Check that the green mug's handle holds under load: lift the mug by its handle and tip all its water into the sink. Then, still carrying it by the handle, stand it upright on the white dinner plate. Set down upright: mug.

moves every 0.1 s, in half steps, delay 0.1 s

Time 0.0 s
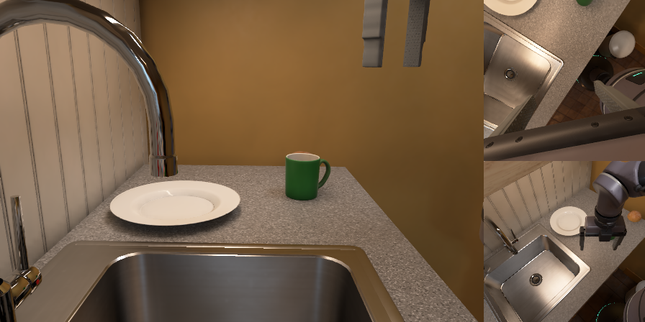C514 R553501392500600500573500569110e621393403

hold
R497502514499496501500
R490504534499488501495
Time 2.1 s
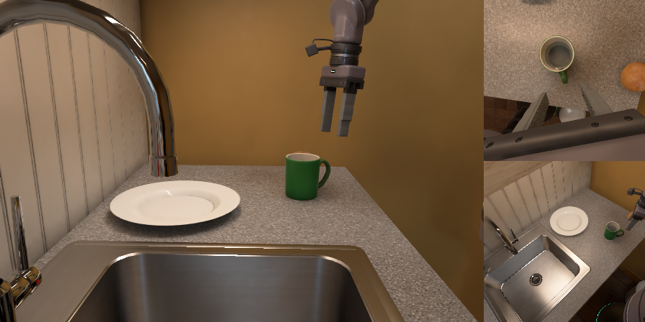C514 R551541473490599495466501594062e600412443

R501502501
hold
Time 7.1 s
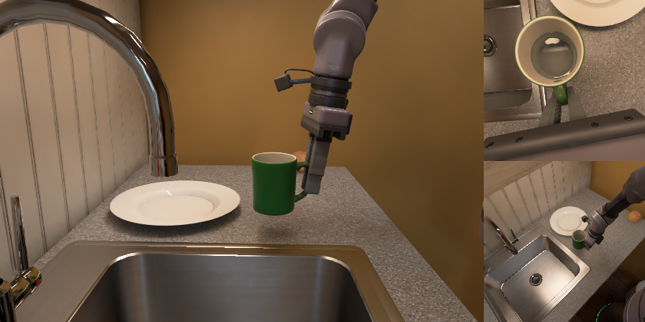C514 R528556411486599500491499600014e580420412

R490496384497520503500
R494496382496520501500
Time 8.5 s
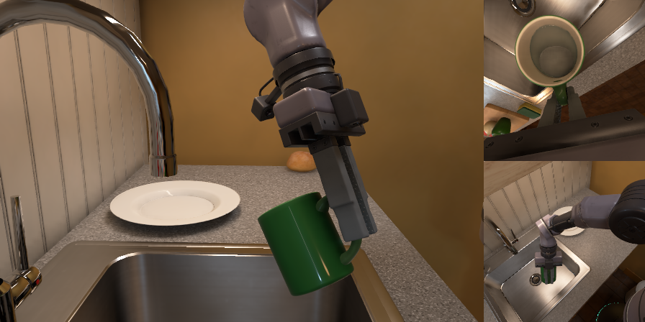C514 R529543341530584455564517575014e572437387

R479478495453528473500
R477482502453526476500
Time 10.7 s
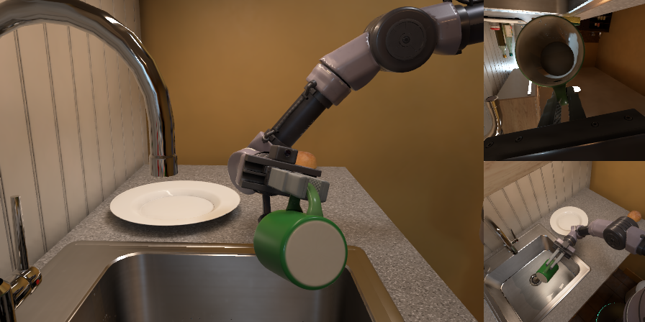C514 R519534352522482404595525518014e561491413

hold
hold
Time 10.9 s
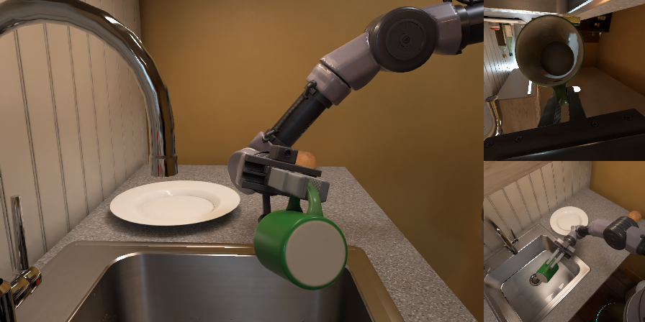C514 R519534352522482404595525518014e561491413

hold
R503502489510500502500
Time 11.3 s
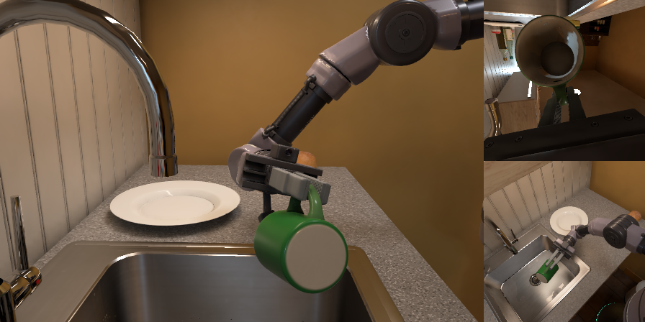C514 R519535349522491403595526519014e560484412

R514508457549494515500
R514510457557490518500
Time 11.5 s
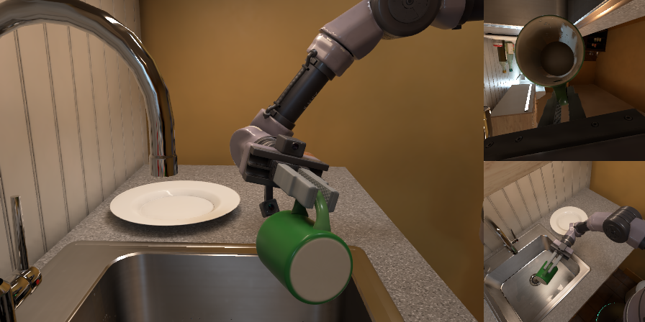C514 R521536345524510404593526526014e560471409

R514512462562488519500
R509512483561484522500
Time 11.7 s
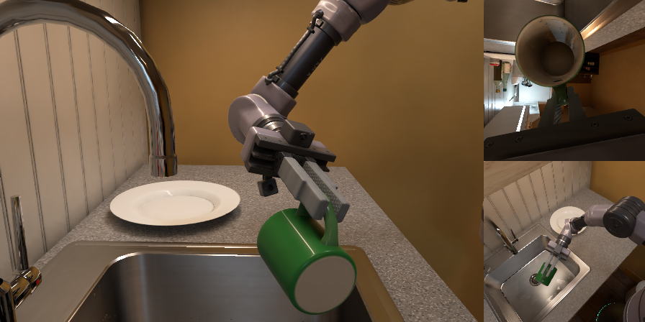C514 R522537341527528408590526534014e560465407

R498512510560482526500
R485514536558480528500
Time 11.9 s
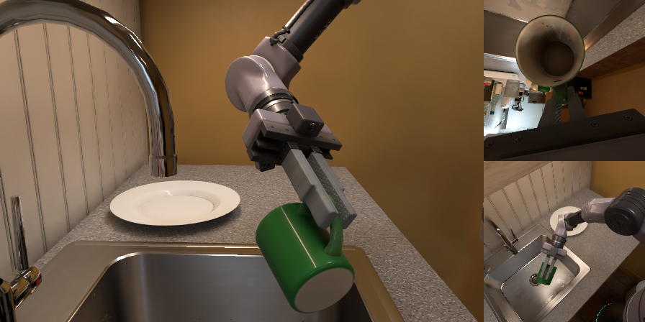C514 R523539340529552419586524546014e563453402

R475518559557480529500
R466522581555478530500
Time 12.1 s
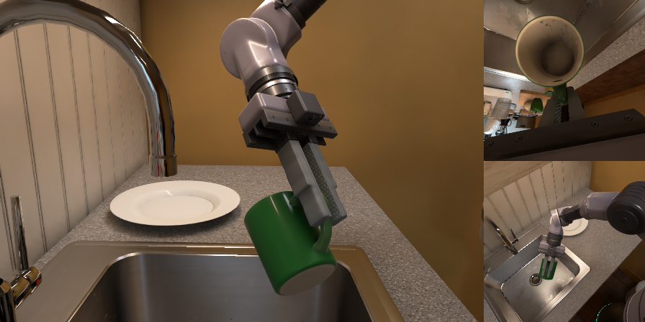C514 R521541345527571435580521557014e565446398

R459524600554476532500
R452528613550478533500
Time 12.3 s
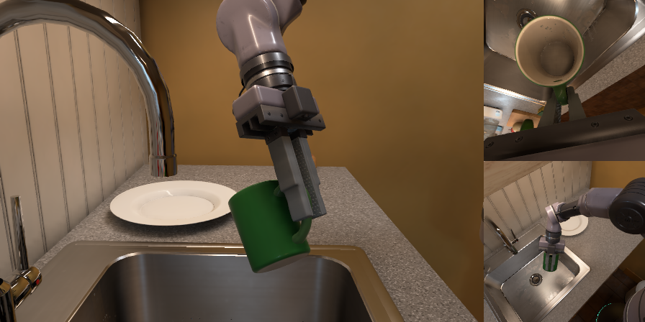C514 R516544358521588458570516569014e568441396

R447530620547478533500
R445528620541478530500
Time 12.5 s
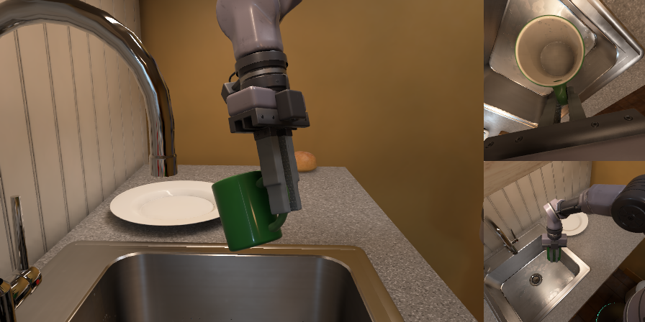C514 R511547367515595471565513575014e568440396

R446526618534480525500
R446524618527482524500
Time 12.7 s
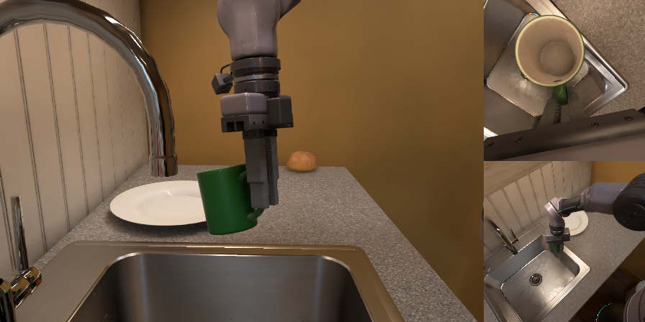C514 R504550384504599489556507583014e568440399

R445522617523482522500
R446520615521482519500
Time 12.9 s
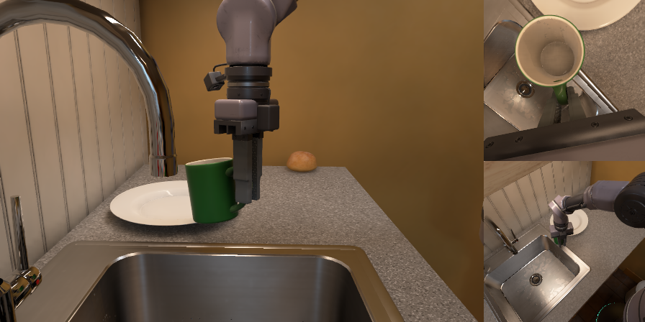C514 R499552393498600495551505586014e568440401

R448516614516482515500
R448514614511482512500
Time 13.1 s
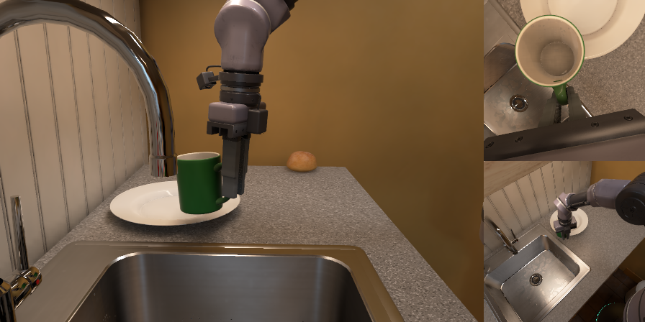C514 R491554408491600502543502590014e566444407

R449512613508484509500
R454508603504486504500
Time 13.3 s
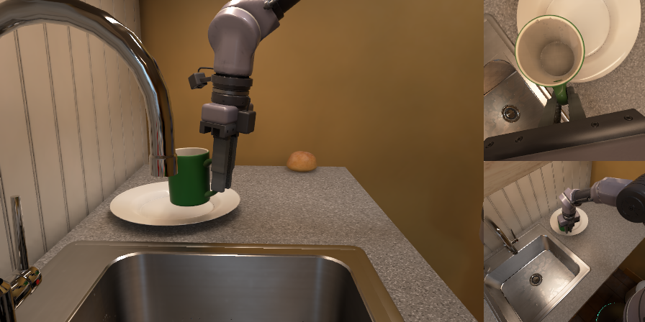C514 R487555418488599503539502592014e565446410

R461506591503486503500
R471506568503490503500
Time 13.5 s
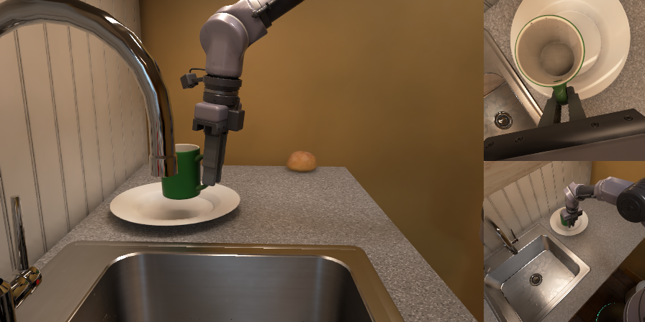C514 R482556428487599503534501594014e563453416

R481504545501494501500
R492502524
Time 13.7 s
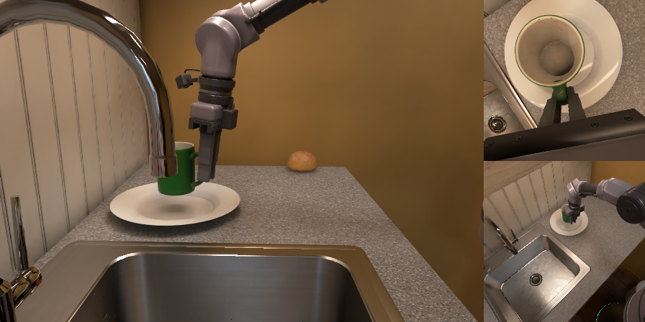C514 R479556435487599503530501595014e562461421

hold
R501500501501500501500
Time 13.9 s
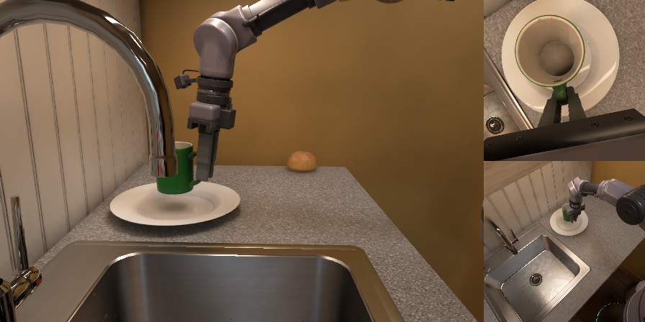C514 R479557436487599503530501595014e562462422

R500500500
R499498499501500501500
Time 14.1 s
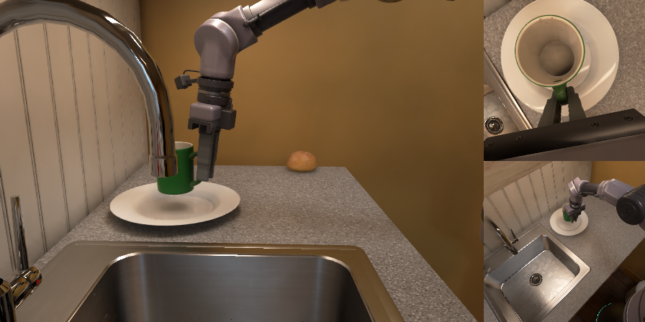C514 R479557436487599504530501595014e562462422

R500498500
R500504500
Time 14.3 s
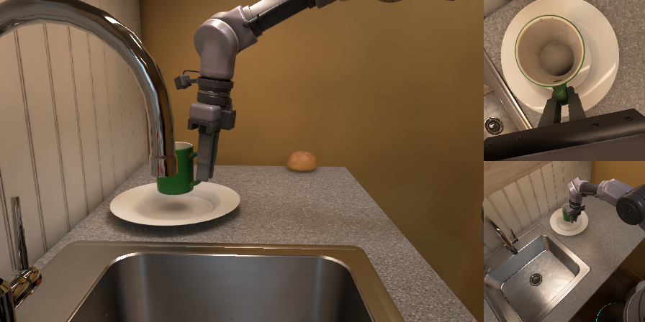C514 R479557436487599504530500595014e562462421

R499514501
R499522501
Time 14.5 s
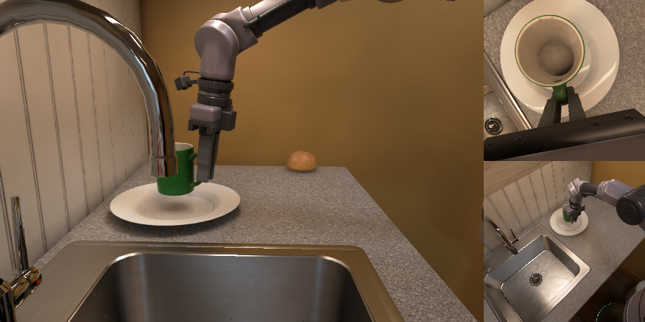C514 R479558436487599504530500595014e562463421

R500528500
R499528499
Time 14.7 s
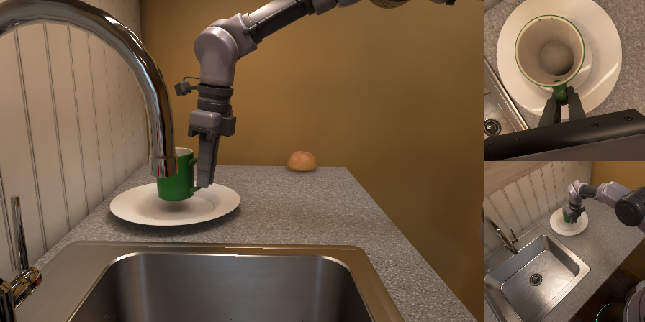C514 R479562436487599504530500595014e561465422

R497526500
R499520501
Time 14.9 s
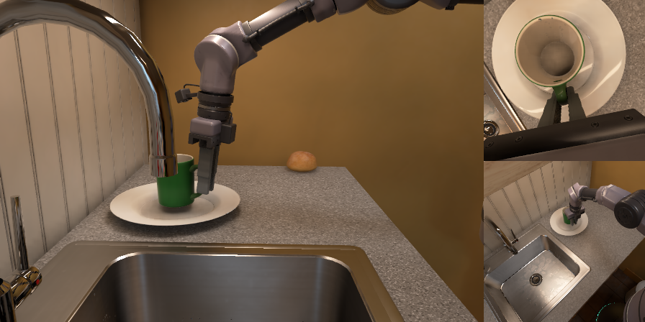C514 R479564436487599504530500595014e561467422

R500514500
R500506500
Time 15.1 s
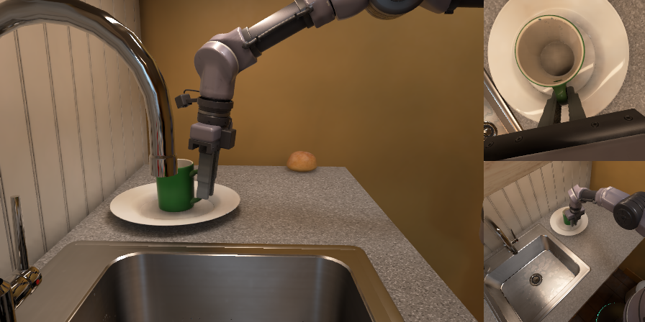C514 R479567436487599504530500595014e561469422

hold
R500502500
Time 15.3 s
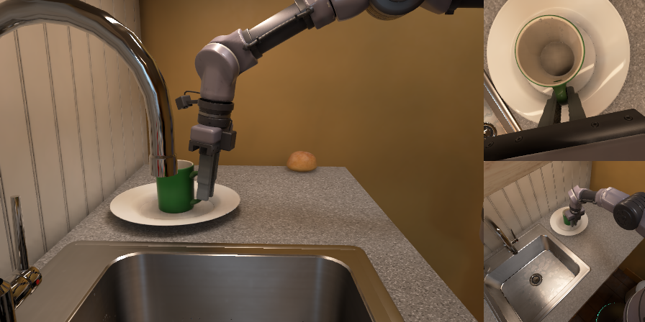C514 R479567436486599504530500595014e561469422

hold
hold
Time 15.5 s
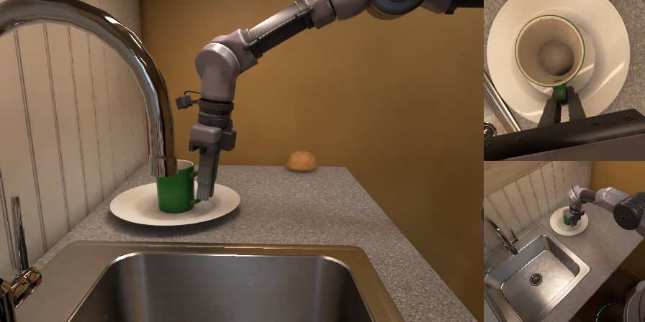C514 R479567436486599504530500595014e561469422

R500502500500500500526
hold
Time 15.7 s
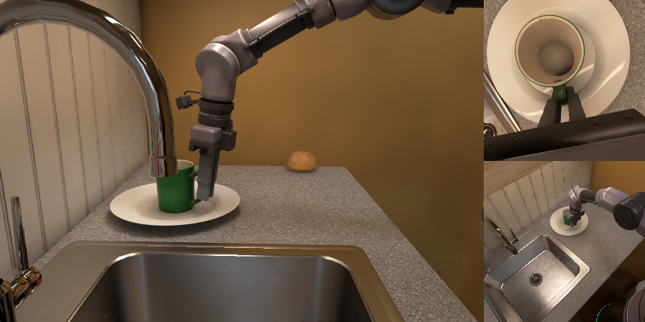C514 R479567436486599504530500595014e561469422

hold
hold
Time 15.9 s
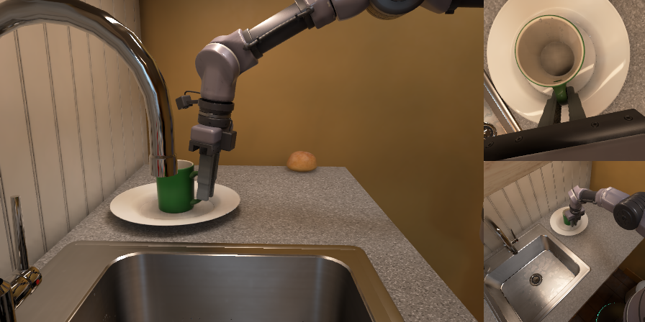C514 R479567436486599504530500595024e561469422

hold
hold
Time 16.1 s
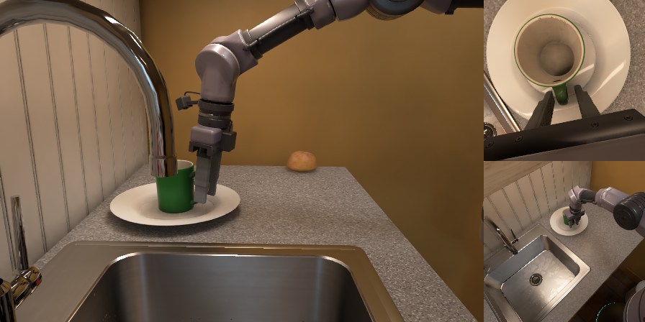C514 R479567436486599504530500595040e561469422

R501492499500500500505
R506476497
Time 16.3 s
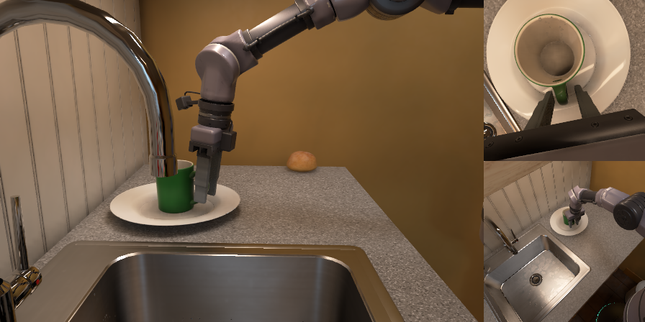C514 R479567436486599504530500595045e561469422

R513454496500500500524
R517436495
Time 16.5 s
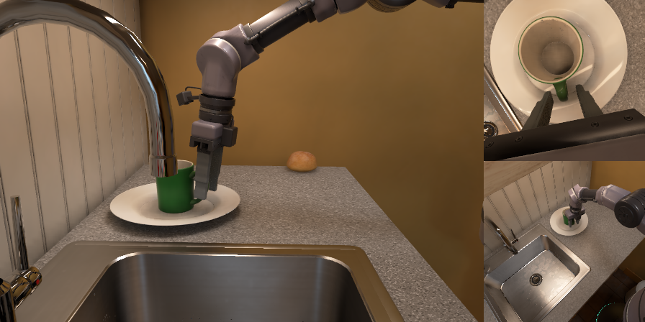C514 R480564436486599504530500595055e561466421

R520424495500500497529
R519418496
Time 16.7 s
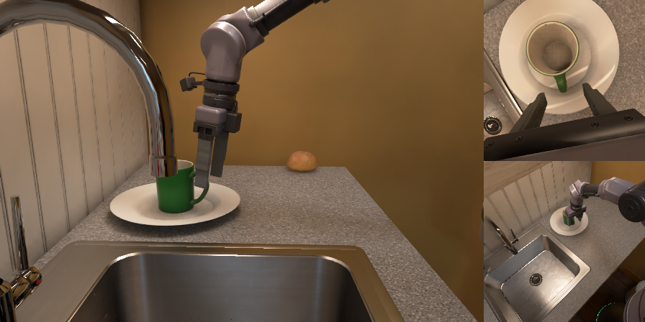C514 R482553435486599504530500595090e564453421

R516418496499500499518
R514422495
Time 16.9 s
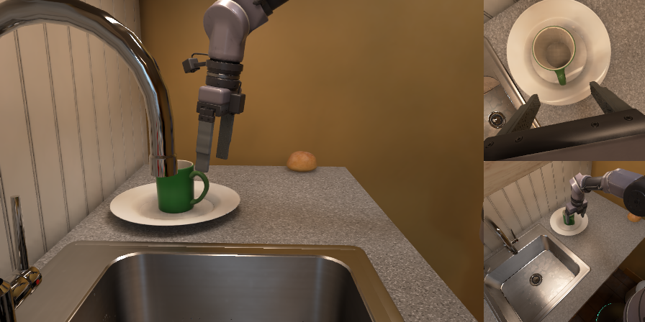C514 R483547435486599504530500595105e565449421

R513434496
R509448497
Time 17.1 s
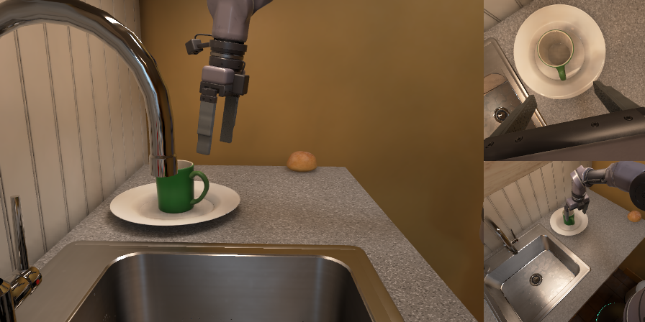C514 R485538435486599504530501595108e567442420

R504466499
hold
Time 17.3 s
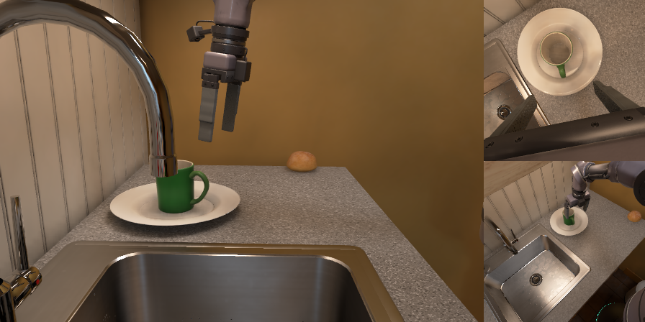C514 R486533434486599504530501595108e569439420

R500498500
hold
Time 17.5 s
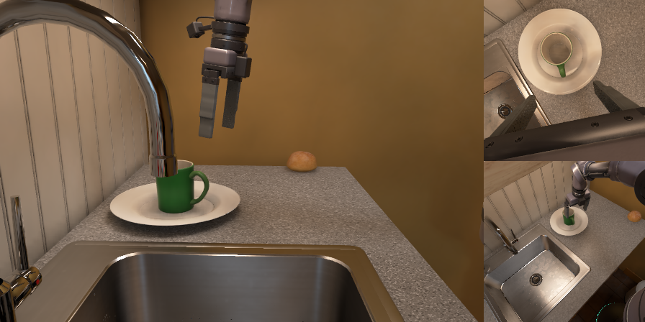C514 R486532434486599504530501595108e569438420

hold
hold
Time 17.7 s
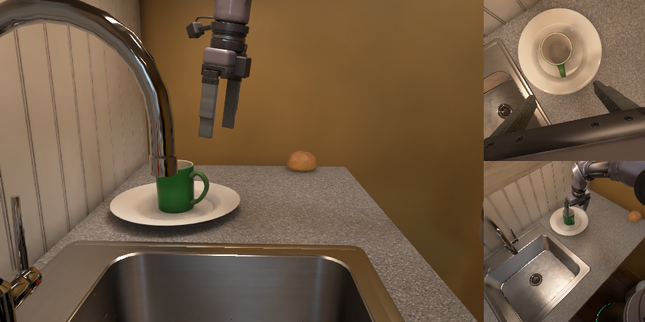C514 R486532434486599504530500595108e569438420

hold
hold
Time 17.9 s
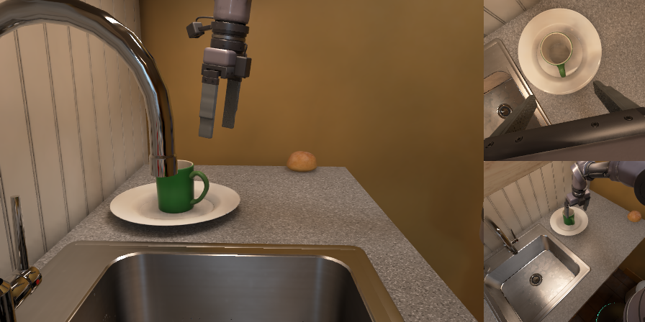C514 R486532434487599504530500595108e569438420

hold
hold
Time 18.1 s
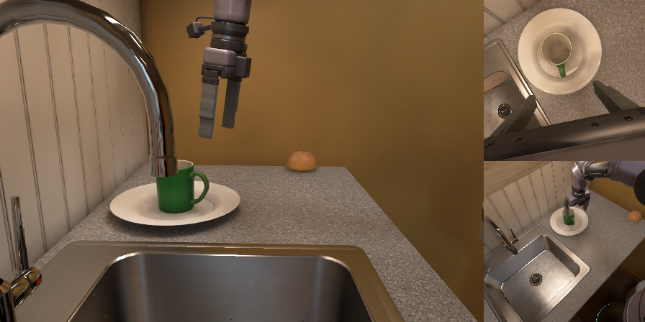C514 R486532434487599504530500595108e569438420

hold
hold
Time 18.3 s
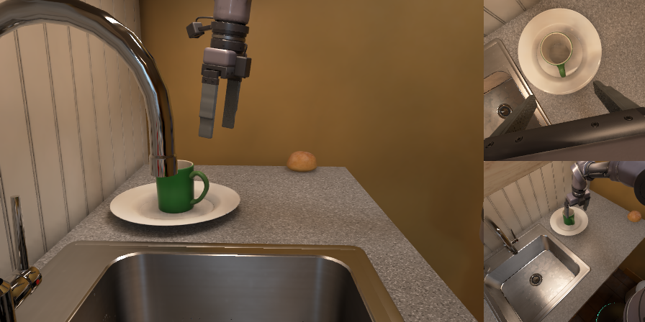C514 R486532434487599504530500595108e569438420

hold
hold
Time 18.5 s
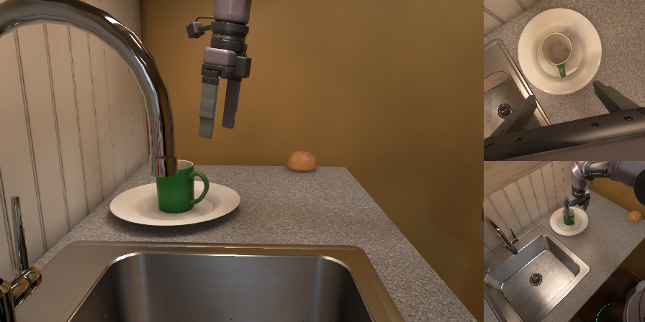C514 R486532434487599504530500595108e569438420

hold
hold
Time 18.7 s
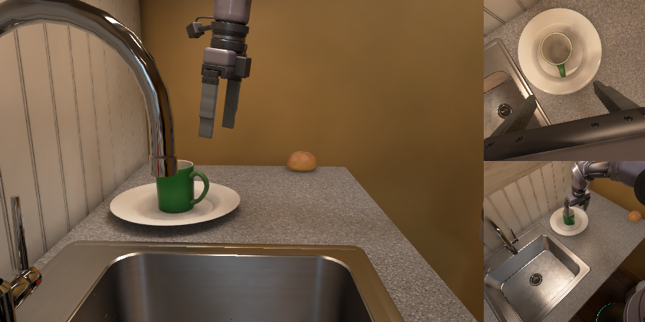C514 R486532434487599504530500595108e569438420

hold
hold
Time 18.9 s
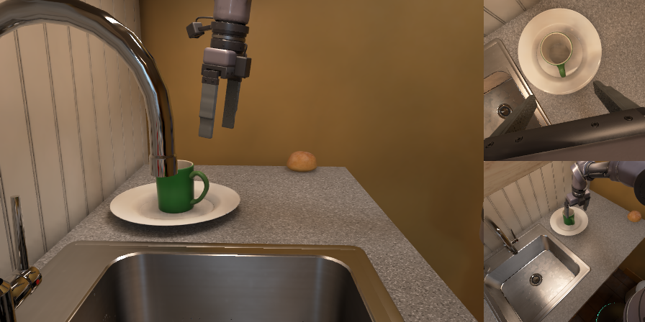C514 R486532434487599504530500595108e569438420

done
